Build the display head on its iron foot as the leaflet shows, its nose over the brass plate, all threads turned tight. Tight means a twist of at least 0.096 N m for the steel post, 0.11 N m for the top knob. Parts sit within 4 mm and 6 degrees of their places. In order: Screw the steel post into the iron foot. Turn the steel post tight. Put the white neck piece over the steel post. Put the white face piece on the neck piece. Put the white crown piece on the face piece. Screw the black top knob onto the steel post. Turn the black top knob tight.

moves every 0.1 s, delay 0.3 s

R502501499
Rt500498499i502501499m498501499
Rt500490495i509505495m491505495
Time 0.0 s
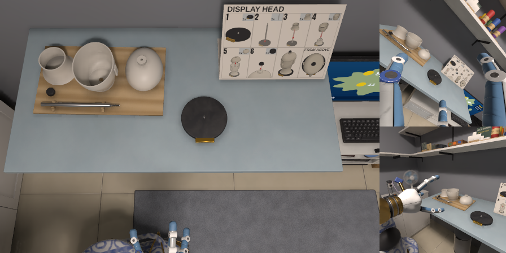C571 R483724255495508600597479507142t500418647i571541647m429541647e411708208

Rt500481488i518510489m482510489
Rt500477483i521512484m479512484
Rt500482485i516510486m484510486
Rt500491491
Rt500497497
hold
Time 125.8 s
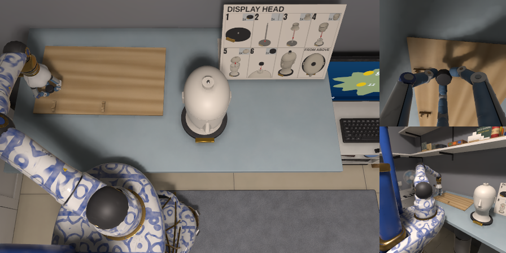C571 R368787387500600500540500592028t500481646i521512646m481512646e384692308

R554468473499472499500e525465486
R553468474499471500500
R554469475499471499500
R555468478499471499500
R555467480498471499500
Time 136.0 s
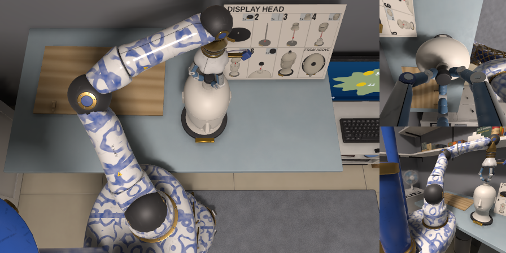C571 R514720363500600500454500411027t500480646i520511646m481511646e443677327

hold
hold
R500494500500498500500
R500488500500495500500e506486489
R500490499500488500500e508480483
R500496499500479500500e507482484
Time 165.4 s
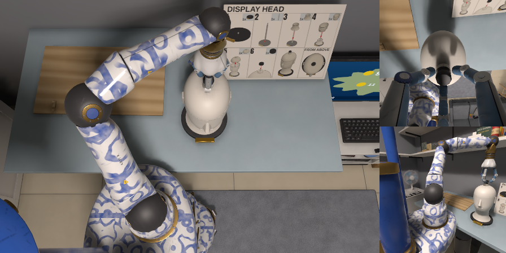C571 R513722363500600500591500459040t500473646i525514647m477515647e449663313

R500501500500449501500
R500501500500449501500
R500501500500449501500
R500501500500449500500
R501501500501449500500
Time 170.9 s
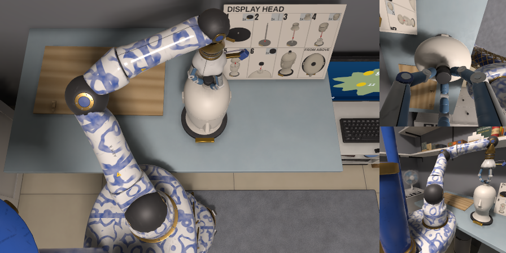C571 R513722363500600500463500407032t500476646i523514648m483514647e441678327

R501501500500450500500t500499500i502500499
R500501500500448500500m499501499
R500501499500448500500i501500500
R500501499500448500500
R500501500500448501500
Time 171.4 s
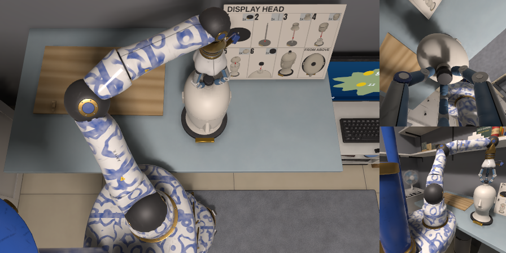C571 R513722363500600500530500405037t500473646i524514647m480515647e444671321

R500501500500448501500
R501501500500448501500m501500500
R500502500500448500500
R500502500501448500500m502500500
R500501500501448501500
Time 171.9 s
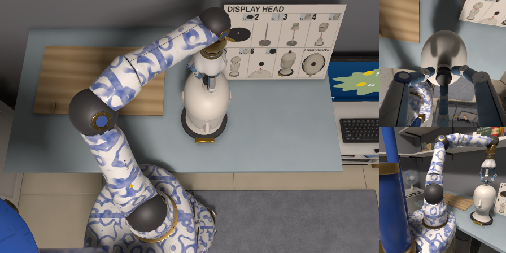C571 R513722363500600499598500480038t500474646i525514647m479515646e453659309

R500501500500448501500
R500501501500448501500
R499501501500448501500m502500500
R500501500500448500500
R500501500500448500500m502499499e503498497
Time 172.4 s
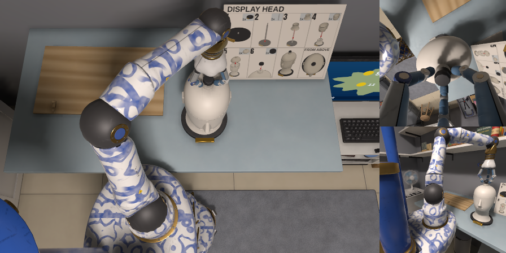C571 R513722363500600500579500562038t500474646i525514647m480515646e459655302

R500501500500448501500i500501500m499500500
R500501500500448501500t500499500m496500500e499500500
R501501499500448501500m496501500e497501501
R500501500500448501500
R500501500500448501500m498500500e500500499
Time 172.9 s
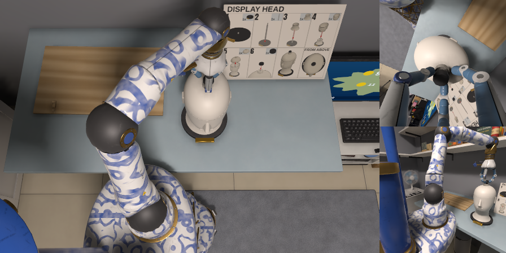C571 R513722363500600500484500599038t500473646i525515647m480515646e463653299

R500501500500449500500t500501501i497498500m501497501
R499501500500454500500t500504501i495497500m503496501e499500499
R500501500500463501500m503496500
R500501500500478500500t500506500i495497500m505496500
Rt500501499i495497499m505497499
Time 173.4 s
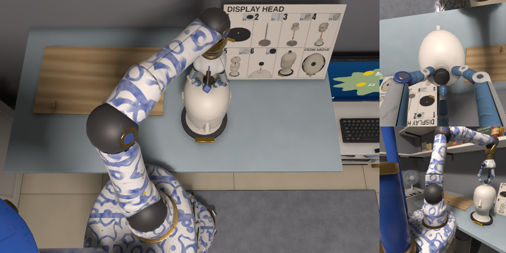C571 R513722363500600500415500553039t500473647i524514647m477514647e463653299

Ri499499499m505497499
R500501501500504500500t500504499i498498499m502499499
R500501500500516500500t500509497i493496497m506497497
R500501500500530500500t500513496i487493494m510494495
R500501500500542500500t500514494i484491492m513491493
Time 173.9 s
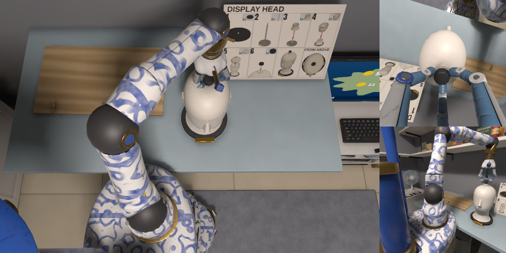C571 R513722363500600500405500530030t500475647i520511647m482510647e463653299

R500500500500550499500t500513495i485492493
R499500500500552499500i486491493
R499500500500552500500
R499500500500553500500
R499500500500553499500
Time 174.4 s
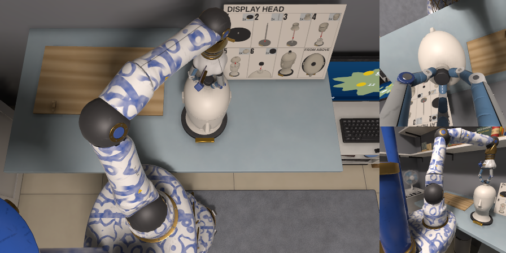C571 R513722363500600500452500588027t500477647i517511646m483510646e457656304

R499500500500553499500
R498500500500553500500e490509512
R499499500500552500500i489491494
R498499500500552500500
R498499501500553500500
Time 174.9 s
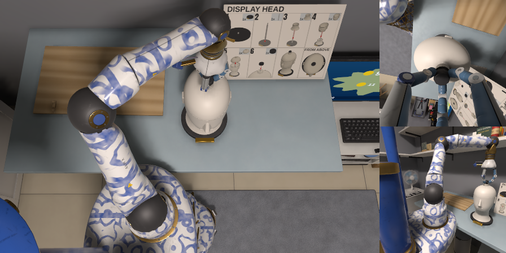C571 R513723363500600500547500589027t500477647i517511646m482510647e449663313

R498499500500553500500
R498499501500552500500
R498499501500552500500e493521519
R498499501500553500500
R498499501500553500500i489488493m514490492e499508507
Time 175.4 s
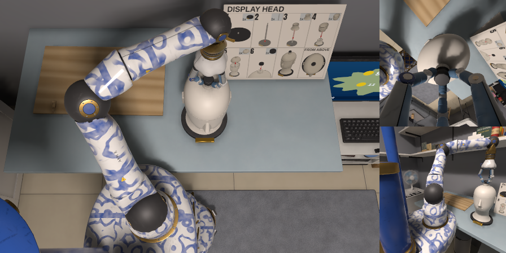C571 R513723363500600500599500511027t500478647i517512647m481511647e443672322

R498499501500553500500e501499500
R498499501500553500500e502498499
R498499502500552500500e502497498
R499499502501552500500e501500501
R499499501501553500500i487488493m513487492e501501502
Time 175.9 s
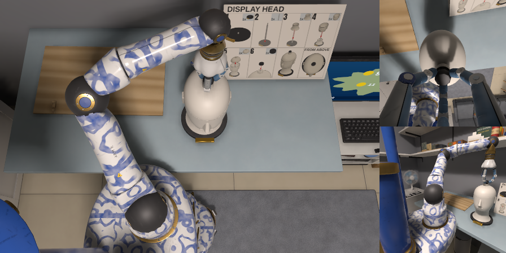C571 R513723362500600500572500430027t500479647i518513647m482512647e442677326

R499499502500552500500e502497499
R499499502500546500500e502498499
R499499501500537500500e502496497
R499499501500522500500
hold
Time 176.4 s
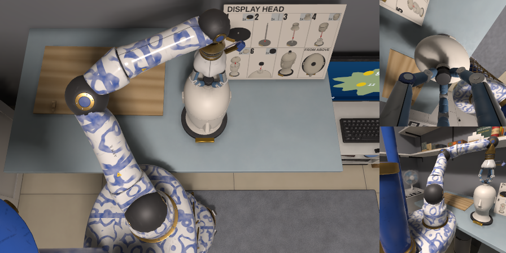C571 R513723363500600500484500401027t500479647i519513647m483512646e441677327

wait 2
Rt500506498i492495497m506494497
Rt500501500i499500500m501500500
R500499502501498501500t500499500i501500500m499500500
R500500501500494501500t500498500i501500500m498500500
R500501500500482500500t500497499i501500499m498500499
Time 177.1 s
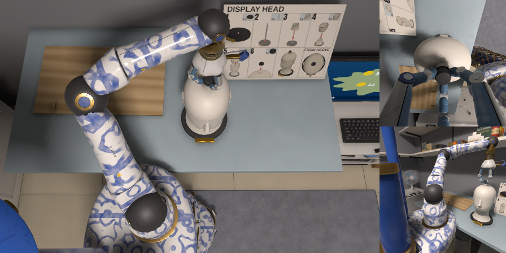C571 R513723363501600500458500409029t500478647i520513648m484513647e441677327

R500501500500468500500t500497500i501500499m498501500
R500501500500457500500t500495500i504500499m494502500
R501501500500451501500i503500499
R500501500500448501500i502500499
R501501499500448500500i500500499m498500500
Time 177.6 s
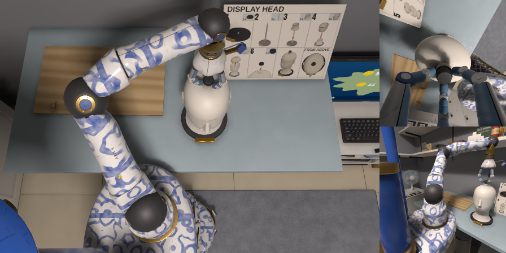C571 R513723363500600500500500400037t500474647i524515647m480514647e443672322

R500501499501448500500
R500501500501448500500
R500501500500447500500
R500501500500447500500
R500501500500448501500
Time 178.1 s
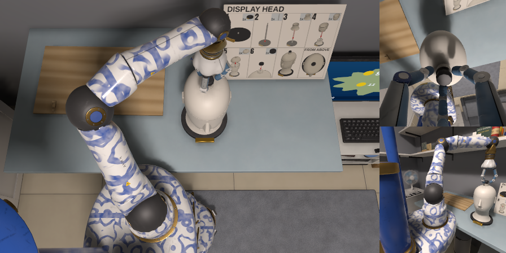C571 R513722363500600500582500443041t500471647i525515646m476514647e450662311

R500502500500448501500
R500502500500448501500
R500501500500448501500
R500501500500448501500e516492487
R501501500500447500500e511495490
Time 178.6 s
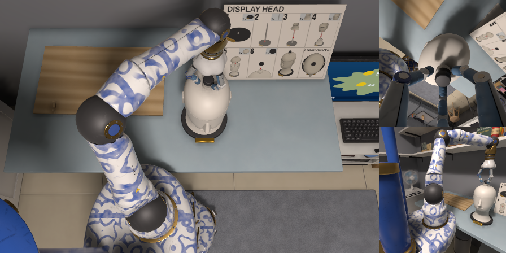C571 R513723363500600500596500527041t500471647i525514646m476514647e456656305

R501500500501447500500
R499501500500448501500e501499498
R500501499500448501500e497501502
R500501500500448501500
R499501500500448501500e500500500
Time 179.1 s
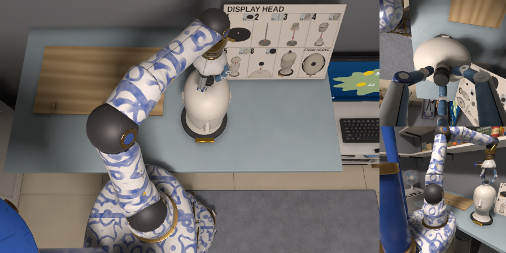C571 R513722363500600500532500595042t500471647i525515646m476514647e463653299

R500501500500448501500e498500501
R500501501500447500500e500500500
R500501500500448500500t500504500i498499501m503498500e500500499
R500501499500454501500t500506500i497498501m505497500
R500501500500463501500t500506500i496498500e498500501
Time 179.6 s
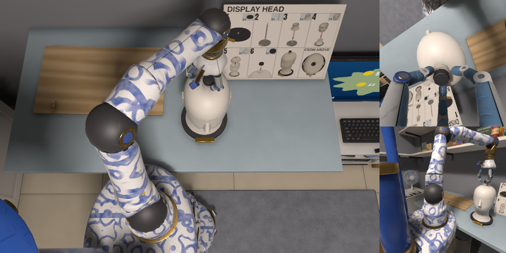C571 R513722363500600500432500574042t500471647i525515646m476514647e462653300

R501501500500478500500t500501500i495497500m505497500
Ri495497500m505497500
Ri495497500m505497500
R500501500500504500500t500503499i498499499m502499499
R500501500500516500500t500508498i494497497m506496497
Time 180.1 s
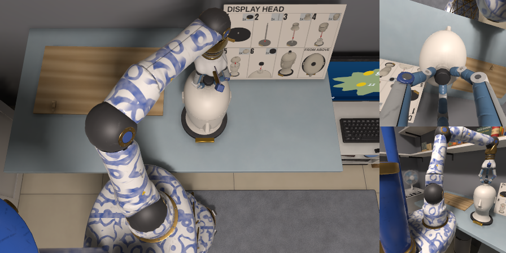C571 R513722363500600500404500527031t500475647i520512647m482511647e462653300

R500501500500530500500t500512496i489494494m511493494
R500501500500542499500t500513495i486492493m514491492
R499501500500550499500
R499500500500553499500
R499500500500553500500
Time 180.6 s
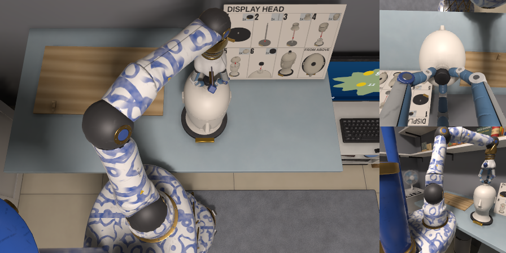C571 R513723363500600500422500563027t500477647i518511646m483510647e459655302

R499500500500552500500
R499500500500552500500
R499500500500553499500e488512514
R498500500500553500500
R498499500500552500500
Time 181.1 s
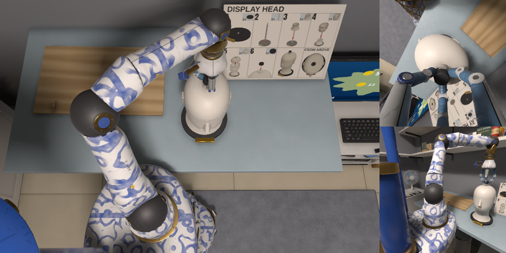C571 R513723363500600500508500600027t500477647i517511646m483510647e450661311

R498499500500552500500
R498499500500553500500
R498499501500553500500i490491494
R498499501500553500500e492520519
R498499501500552500500
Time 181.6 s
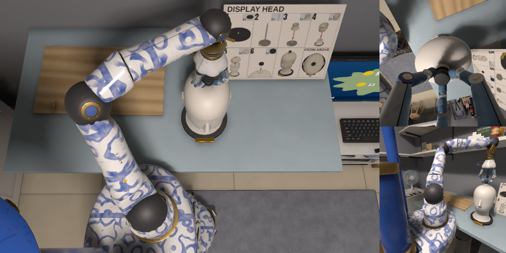C571 R513723363500600500587500549027t500478647i517512646m482511647e444670320

R498499502500552500500e497512510
R498499501500553500500e500504503
R498499501500553500500e501498498
R498499502500553500500t500509496i489489494m514488492e502496497
R498499502500552500500e501497498
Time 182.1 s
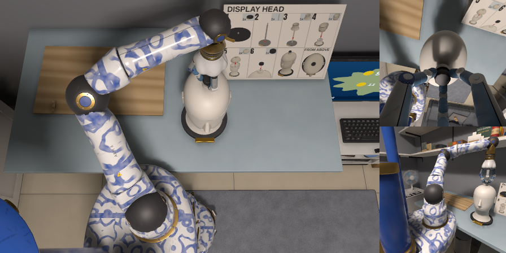C571 R513723362500600500589500455027t500479647i517513646m482512647e442678327

R499499502501552500500e501498499
R499499502501553500500e501497498
R499499502500552500500e501501501
R499499502500546500500m514487491e501500500
R499499502500537500500
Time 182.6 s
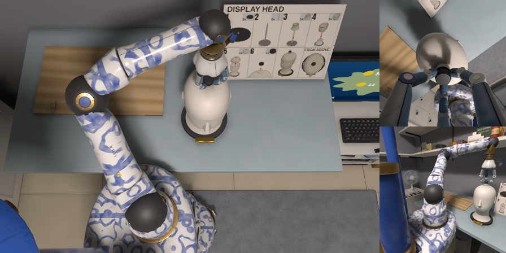C571 R513723362500600500512500401027t500479646i519513647m483512647e442677327

R499499501500522500500
R500499502i486491492m512488492
hold
hold
Rt500505498i493495497m506494497
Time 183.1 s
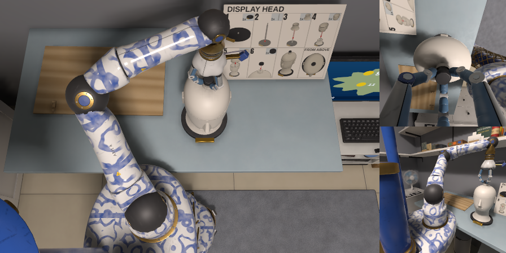C571 R513723362500600499458500409027t500478647i520511647m484512646e441679328

Rt500499500i500500501m501500500
R500499502501497500500i501500500m499500500
R500499501501494500500t500498500i501500500m498500500
R500500500500482501500t500498500i501499499m498500499
R501501500500469501500t500497500i501499499m498501499
R501501500500458500500t500495500i503500499m494502500
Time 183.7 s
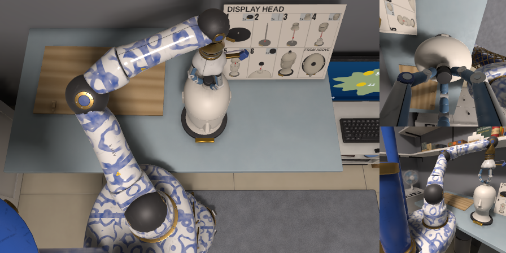C571 R513723363500600500462500408032t500477647i523514648m483513647e441679328

R500501500500451500500i503500499m494502500
R500501500500448500500t500498500i502500499m495501500
R500501499500448500500i500500499
R500502499500448500500i499500500
R500502500500448500500
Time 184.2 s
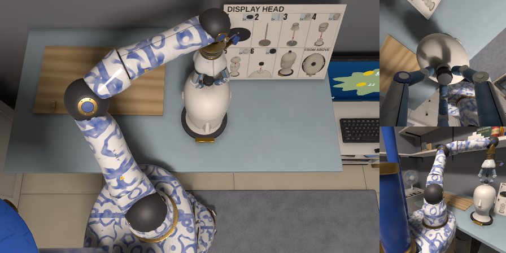C571 R513723363500600500537500407041t500471647i526514647m476515647e445669320

R500501500500448501500
R500501500500448501500
R501501500500448500500m500499500
R500501500500448500500
R500501500500448501500
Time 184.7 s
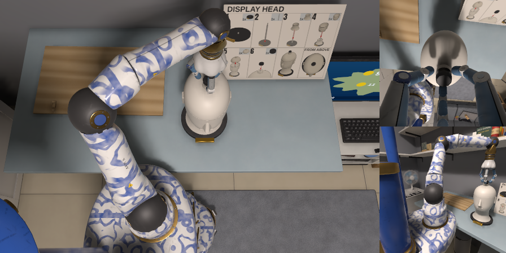C571 R513723363500600500598500478042t500472647i525514647m475515647e452660310

R500501499500448501500
R500501500500448501500
R500501500500448501500
R500501500500448501500
R500501500501448501500e505497494
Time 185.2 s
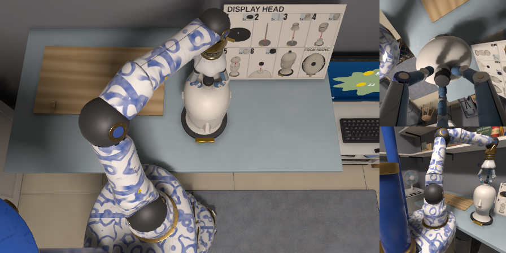C571 R513723363500600500573500568041t500472647i525514647m475514646e460655302

R500501500501448501500e501499498
R499501500500448501500e500500500
R500501500500448500500
R500501500500448500500e500499499
R501501499500448501500e497501502
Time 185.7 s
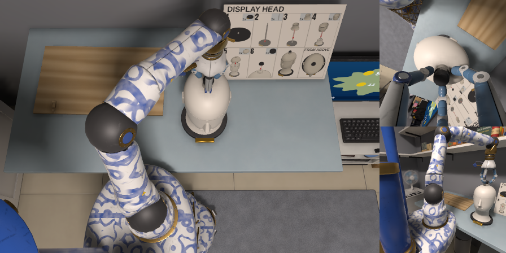C571 R513723363500600500486500599041t500472647i525514647m475514646e462654300

R500502500500449501500t500503500i498499500m502499500
R500501500500454500500t500506500i496498500m504498500e501500499
R500500500500462500500i496498500m504498500
R499501500500478500500t500499500i496497500m504498500
Ri496497500m504498500
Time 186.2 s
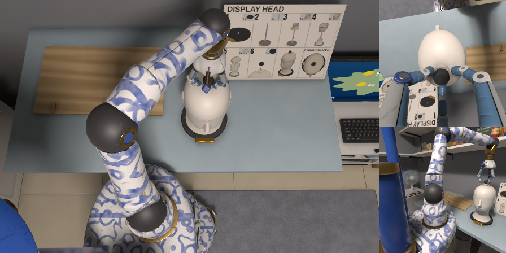C571 R513723363500600500412500548037t500474647i523513647m477513647e463653299

Ri496497500m504498500
R500501501500504500500i495498500m504498500
R501501501500516500500i500501500m505498500
R501501500500530500500t500504499i496498498m503498499
R500501500500542499500t500507498i491496496m507496496
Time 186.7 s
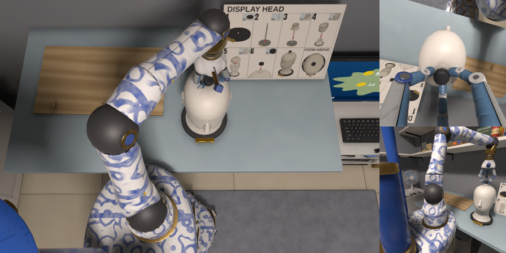C571 R513723363500600500405500531031t500473647i519510647m482510647e463653299

R500501499500550499500t500511496i486493493m511493493
R500501500500552500500t500511496i485492493m513491493
R500501500500552500500i487492493m513492493
R500500499500553500500
R499500499500553499500t500510496
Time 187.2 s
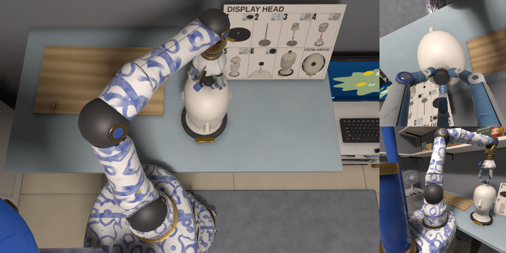C571 R513723363500600500454500589027t500476646i517510646m483510646e457656304

R499500499500553500500m514492493
R499500500500553500500e488512515
R498500499500552500500
R498499499500552500500i489491494
R498499500500553500500
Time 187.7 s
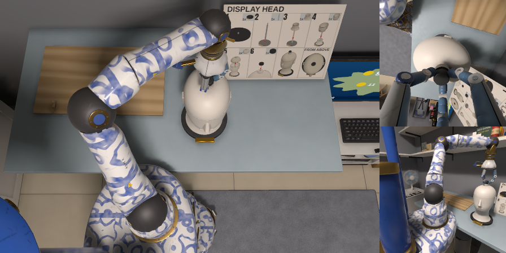C571 R513723363500600500539500592027t500476646i516511646m483511646e450662312

R498499500500553500500
R497499501500552500500e492521520
R497499501500552500500
R497499501500553501500
R497500501500553501500i488489493m513491493e500505505
